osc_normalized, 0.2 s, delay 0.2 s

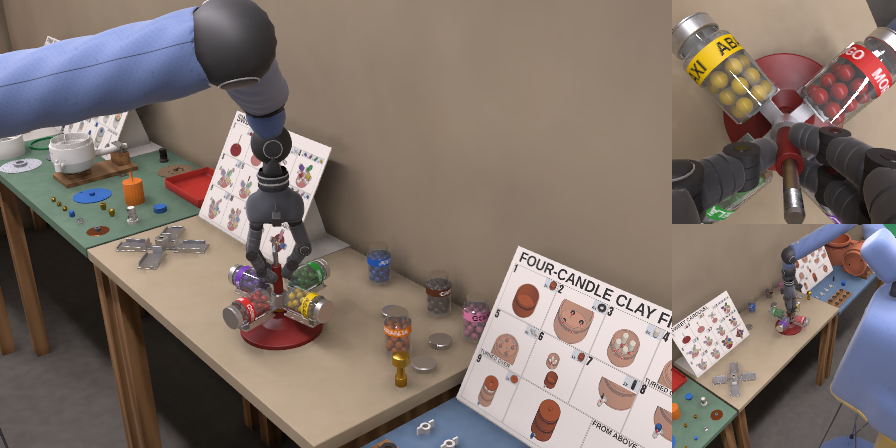R 718 -273 134, -2 1 -100, -85 52 2, 8, tips 0 -16 176, 15 13 178, -15 15 178. Base. Camera -6 -1582 899, 50 76 -41, 82 -57 -5

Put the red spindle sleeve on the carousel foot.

[0.000, 0.000, 0.000, 0.000, 0.000, 0.000, 0.77, 0.000, -0.021, 0.002, 0.000, 0.026, 0.001, 0.000, 0.020, 0.001, 0.000, 0.000, 0.000]
